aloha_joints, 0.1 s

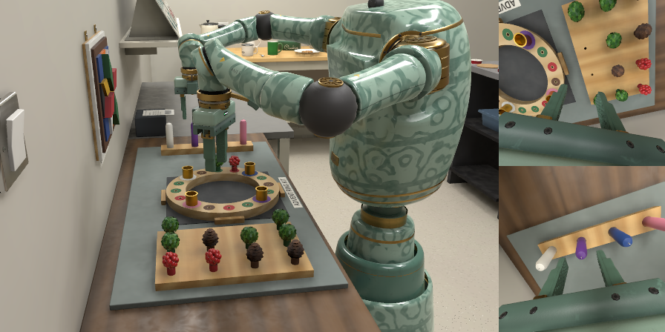R joints 105 61 -106 94 -116 95 99, 502 -374 137, 0 0 -100, -100 8 0, 48. L joints 90 42 -78 105 128 -121 -106, 482 190 188, 0 0 -100, 49 87 -1, 48. Torso joints 308. Base. Camera 564 1165 557, -14 -92 -36, -99 16 0
[1.578, 0.732, -1.359, 1.827, 2.229, -2.113, -1.854, 0.44, 1.830, 1.066, -1.858, 1.643, -2.025, 1.650, 1.723, 0.44, 0.308, 0.000, 0.000, 0.000]

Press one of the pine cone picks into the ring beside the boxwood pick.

[1.506, 0.830, -1.314, 1.781, 2.171, -2.094, -1.983, 0.44, 1.830, 1.065, -1.858, 1.643, -2.025, 1.650, 1.723, 0.44, 0.308, 0.000, 0.000, 0.000]
